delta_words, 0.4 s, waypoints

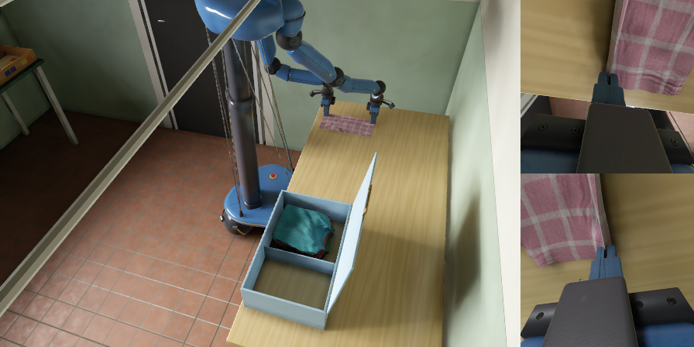R 550 1443 1847, 0 100 0, 35 0 94, 2. L 295 1443 1944, 0 100 0, -35 0 -94, 2. Base. Camera 1469, -5 70 71, 100 7 0

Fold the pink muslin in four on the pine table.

R right 4 away 11 tipaway 3 cw 1 tipright 1 open 15 L right 4 down 1 away 13 tipaway 3 cw 1 tipright 2 open 15 B500500500
